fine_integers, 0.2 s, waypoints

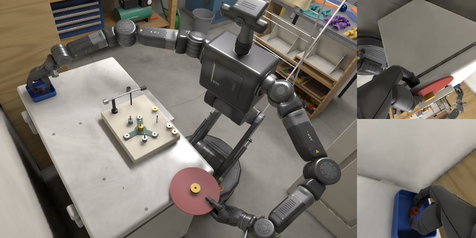R 635 -655 876, 12 -8 -99, 80 -58 14, 30, tips 15 24 125, 24 70 125, 6 69 125, -10 41 63, -22 40 56. L 491 253 856, 4 -97 24, -1 24 97, 10, tips 15 -35 124, 23 -60 125, 6 -60 125, -10 -43 56, -22 -41 51. Base. Camera 914 362 1756, -54 -38 -75, -67 74 10
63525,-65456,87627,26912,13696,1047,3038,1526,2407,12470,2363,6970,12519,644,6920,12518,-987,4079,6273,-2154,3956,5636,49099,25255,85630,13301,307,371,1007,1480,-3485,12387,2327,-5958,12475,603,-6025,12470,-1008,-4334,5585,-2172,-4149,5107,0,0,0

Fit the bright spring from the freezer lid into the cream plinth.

63502,-65526,87879,26915,13696,1048,3019,1567,2369,12468,2378,7018,12542,644,6904,12517,-987,4079,6473,-2148,3950,5778,49089,25222,85797,13179,282,387,0,2106,-7986,9586,1843,-2763,10673,475,-3521,10972,-1021,-4363,5560,-2107,-4067,5171,1,1,0
